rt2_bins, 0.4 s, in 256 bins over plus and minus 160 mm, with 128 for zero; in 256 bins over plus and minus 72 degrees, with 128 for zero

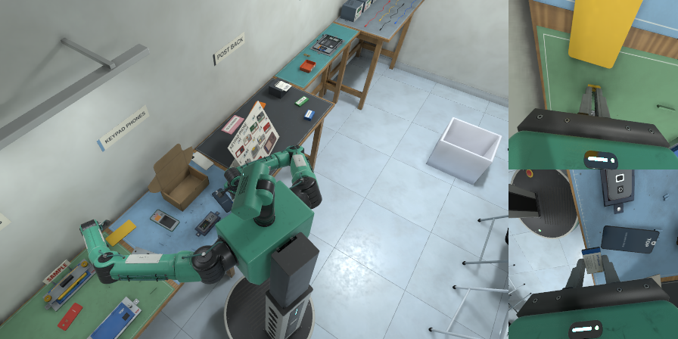R 417 -105 119, 0 -1 -100, 96 27 0, 34. L 659 594 14, -5 14 -99, -95 -30 0, 7. Base. Camera -413 391 1622, 49 -37 -79, -62 -78 -2

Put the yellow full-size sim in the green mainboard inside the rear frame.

0 128 128 128 128 128 128 182 124 126 125 128 128 141 235 128 128 128
